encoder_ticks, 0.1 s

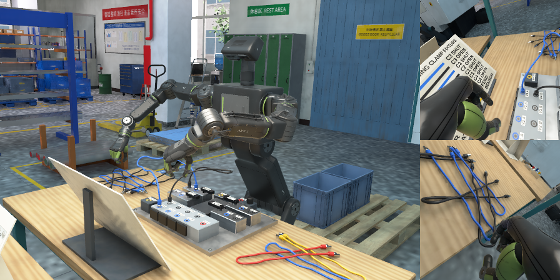R joints 52 97 -91 85 148 -34 -79, 332 -558 30, -1 1 -100, 89 46 0, 12, tips 17 28 106, 18 66 107, 6 43 74, -10 41 66, -21 39 60. L joints 86 37 -74 52 113 -77 -32, 605 219 230, -23 -19 -95, -64 77 1, 15, tips 15 -26 124, 15 -68 126, 6 -43 74, -10 -40 66, -21 -39 60. Torso joints 452. Base. Camera 1358 1113 612, -69 -69 -23, -71 70 3
2643,3153,1015,3012,3730,1664,1145,12,17,28,106,18,66,107,6,43,74,-10,41,66,-21,39,60,3021,2469,1208,2636,3334,1172,1680,15,15,-26,124,15,-68,126,6,-43,74,-10,-40,66,-21,-39,60,452,0,0,2048

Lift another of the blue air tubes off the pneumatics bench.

2642,3153,1019,3017,3723,1667,1153,12,18,28,107,17,67,108,5,44,74,-10,41,66,-21,39,60,3021,2469,1208,2636,3334,1172,1680,15,15,-26,125,15,-68,126,6,-44,74,-10,-40,65,-21,-39,60,452,0,0,2048
